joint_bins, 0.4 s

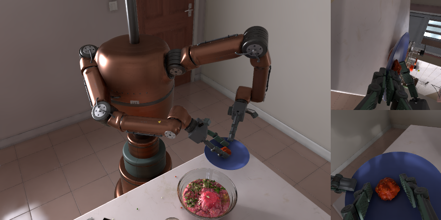R joints 74 -19 -59 61 -113 47 -15, 297 526 116, -9 80 -59, 99 11 -1, 63. L joints 151 94 103 114 -99 -86 93, 207 551 109, 91 -11 -40, 40 -5 91, 4. Torso joints 431. Camera 1181 533 947, -77 -25 -59, -29 96 -2

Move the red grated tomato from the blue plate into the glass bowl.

128 128 128 129 127 128 130 101 128 128 128 128 128 128 128 1 128
